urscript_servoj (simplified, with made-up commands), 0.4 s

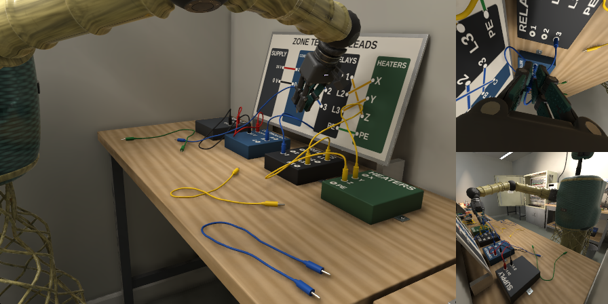R joints 111 50 61 84 -42 -64 -69, 845 -269 1040, 1 57 -82, -100 4 1, 11. Torso joints 651. Base. Camera 195 -1133 1230, 42 86 -30, 90 -44 0
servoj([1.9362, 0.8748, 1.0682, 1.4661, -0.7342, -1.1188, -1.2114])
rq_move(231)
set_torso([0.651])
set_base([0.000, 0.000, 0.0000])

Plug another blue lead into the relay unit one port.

servoj([1.8094, 0.8468, 1.1029, 1.3507, -0.6627, -1.1422, -1.4139])
rq_move(243)
set_base([0.000, 0.000, -0.0003])
